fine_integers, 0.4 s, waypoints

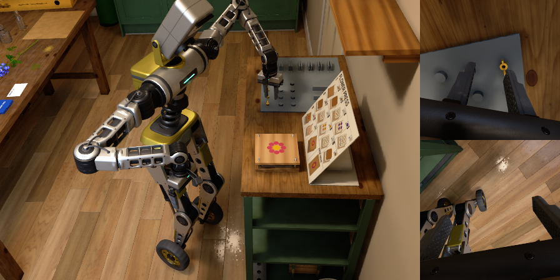R 300 -340 124, 0 0 -100, 0 -100 0, 110. L 282 397 80, 7 1 -100, -100 0 -7, 40. Base. Camera 970 -1070 1253, -44 60 -67, 84 53 -8
30010,-34011,12391,-31406,16,6,11000,28201,39715,7961,-21799,21862,-644,3981,0,0,0

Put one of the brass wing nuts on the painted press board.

30010,-34000,12424,-31408,14,3,11000,25905,41174,5669,-22076,22334,-13,3981,-12,-7,1
